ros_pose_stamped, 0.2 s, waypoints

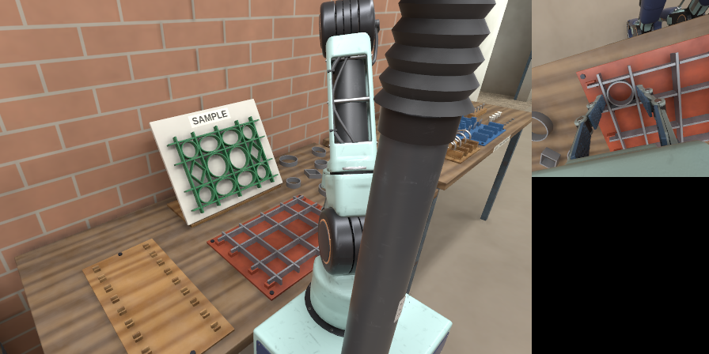R 291 -321 50, 1 0 -100, 0 100 0, 71. Base. Camera -186 391 650, 66 -59 -48, -67 -75 0
pose: {position: {x: 0.2910, y: -0.3210, z: 0.0499}, orientation: {x: 0.001, y: 1.000, z: 0.000, w: 0.003}}
gripper: {position: 0.0706}
base: {forward: 0.0000, left: 0.0000, turn_left: 0.000}

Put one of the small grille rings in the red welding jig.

pose: {position: {x: 0.2909, y: -0.3210, z: 0.0501}, orientation: {x: 0.001, y: 1.000, z: -0.001, w: 0.003}}
gripper: {position: 0.0753}
base: {forward: 0.0000, left: -0.0002, turn_left: 0.000}
